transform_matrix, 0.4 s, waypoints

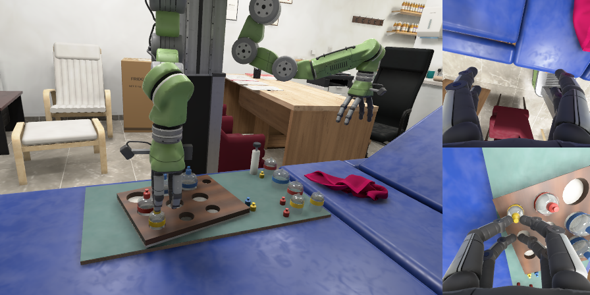R 497 -371 793, -4 0 -100, -96 26 3, 10, tips 19 -13 146, 18 14 146, -18 10 146, -18 -8 146. L 376 469 886, 0 0 -100, 0 -100 0, 126, tips 18 74 147, 18 -74 147, -18 -74 147, -18 74 147. Base. Camera 1024 -590 1134, -78 53 -34, 53 84 7
right matrix: -0.264 -0.964 -0.037 0.497 -0.964 0.265 -0.003 -0.371 0.012 0.035 -0.999 0.793; gripper: 0.010; thumb: 0.019 -0.013 0.146; index: 0.018 0.014 0.146; middle: -0.018 0.010 0.146; ring: -0.018 -0.008 0.146
left matrix: 1.000 -0.001 -0.001 0.376 -0.001 -1.000 0.001 0.469 -0.002 -0.001 -1.000 0.886; gripper: 0.126; thumb: 0.018 0.074 0.147; index: 0.018 -0.074 0.147; middle: -0.018 -0.074 0.147; ring: -0.018 0.074 0.147
base: 0.000 0.000 0.000

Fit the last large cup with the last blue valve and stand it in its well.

right matrix: -0.192 -0.981 -0.015 0.496 -0.981 0.192 0.004 -0.347 -0.001 0.016 -1.000 0.814; gripper: 0.019; thumb: 0.019 -0.018 0.146; index: 0.018 0.018 0.146; middle: -0.018 0.018 0.146; ring: -0.018 -0.017 0.146
left matrix: 1.000 -0.001 -0.002 0.376 -0.001 -1.000 -0.001 0.469 -0.002 0.001 -1.000 0.886
